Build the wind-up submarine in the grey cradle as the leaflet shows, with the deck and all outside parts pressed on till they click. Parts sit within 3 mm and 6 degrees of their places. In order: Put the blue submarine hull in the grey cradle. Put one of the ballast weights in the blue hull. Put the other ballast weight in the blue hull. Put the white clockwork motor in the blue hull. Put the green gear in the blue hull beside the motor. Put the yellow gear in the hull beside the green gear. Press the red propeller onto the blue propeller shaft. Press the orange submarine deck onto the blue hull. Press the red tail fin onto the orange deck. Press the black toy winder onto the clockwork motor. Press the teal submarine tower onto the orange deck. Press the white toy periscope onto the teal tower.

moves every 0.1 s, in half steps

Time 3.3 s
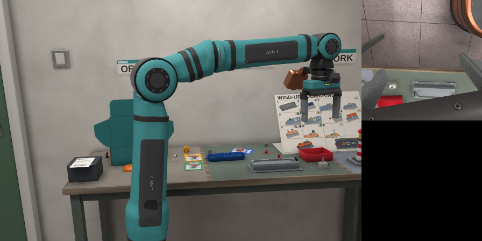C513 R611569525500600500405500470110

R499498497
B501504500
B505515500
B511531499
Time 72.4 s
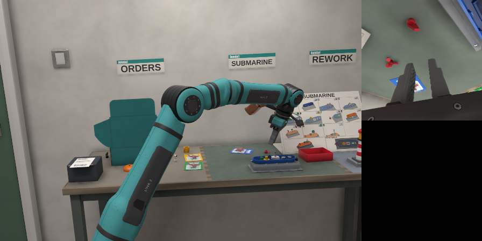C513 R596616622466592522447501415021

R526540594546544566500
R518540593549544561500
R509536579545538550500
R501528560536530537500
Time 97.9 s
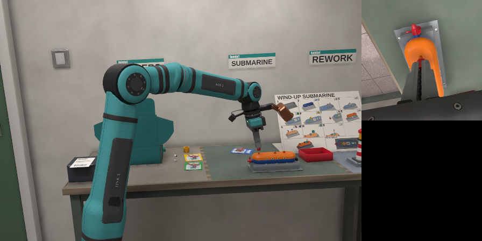C513 R575610592517598500498501600003

R497504496503500499500
R497512496
R497518496
R499522497
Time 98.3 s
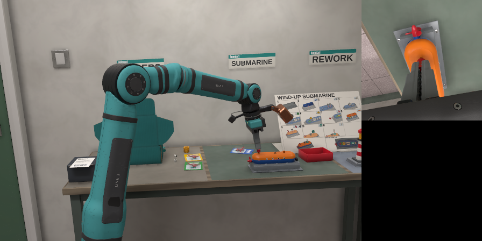C513 R575612592518598501498500600003

R501524498
R501528498
R501526498
R501526498
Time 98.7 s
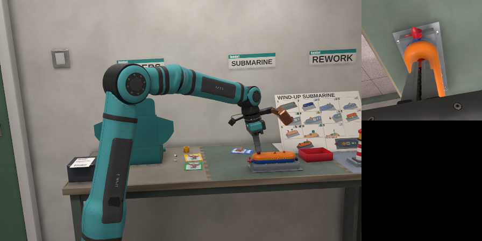C513 R575614591518598501498499600003

hold
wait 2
R500512500
R498500499
R498494499
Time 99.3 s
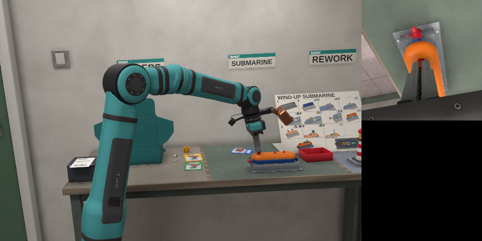C513 R575614592518598501498500600003

R499488497
hold
hold
hold
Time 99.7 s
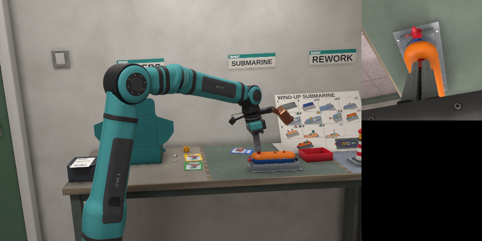C513 R575613592517599501498500600003

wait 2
R498498499
R498502499
R498504499
hold
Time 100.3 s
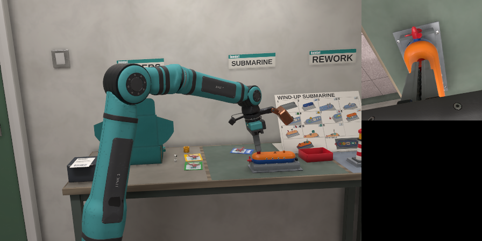C513 R575614592517598501498500600003

hold
hold
R499496497500498500512
hold
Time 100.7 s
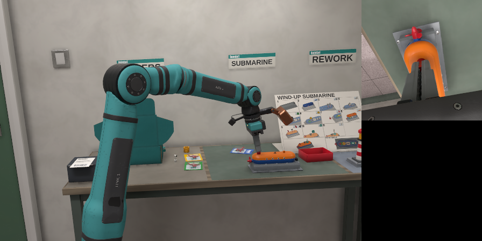C513 R575614592518598501498500600011

hold
hold
hold
hold
R495470497
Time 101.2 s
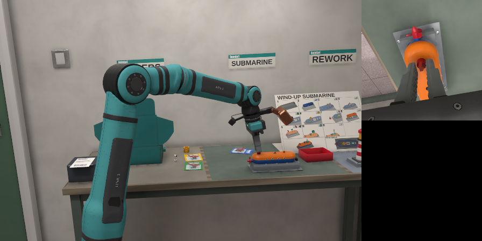C513 R575614592518598501497500600015

R487442499502498501500
R475410502504486502500
R462394506505472504516
R446376512504454506500
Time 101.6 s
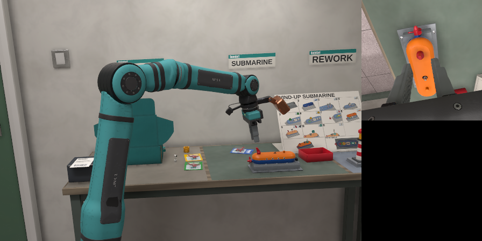C513 R571600592516599504488498599031

R433366515506442507500
R421358518505434509500
R414358519506428510500
R405364524504424511500
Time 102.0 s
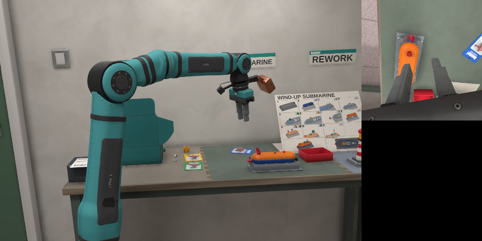C513 R560581595510599510458495591031

R395370526504422511500
R383380527502418510500
R374392529502414510500
R363408533501412507500
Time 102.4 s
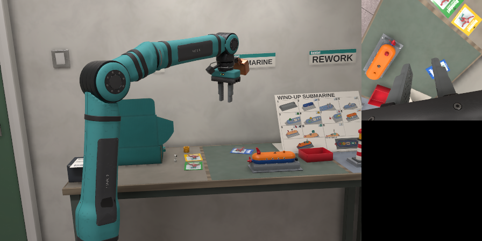C513 R540559600499599513419491558031

R354426538499410506500
R347448539500410504500
R342464541498410504500
R339478541500412504500
